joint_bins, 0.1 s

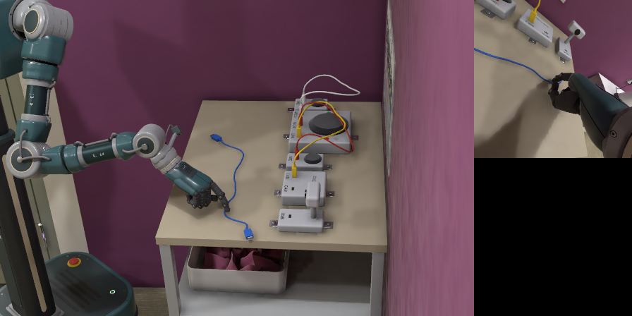R joints -32 11 64 113 21 -65 19, 147 -600 806, 2 -7 -100, 39 -92 7, 0, tips 33 78 94, 29 110 121, 6 40 64, -10 38 58, -22 38 54. Torso joints 717. Base. Camera -860 -1865 1981, 56 63 -54, 72 -70 -6

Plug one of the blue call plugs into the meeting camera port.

128 131 130 130 130 123 129 0 128 128 128 128 128 128 128 128 128 128 128 128 128 128 128 128 128 128 128
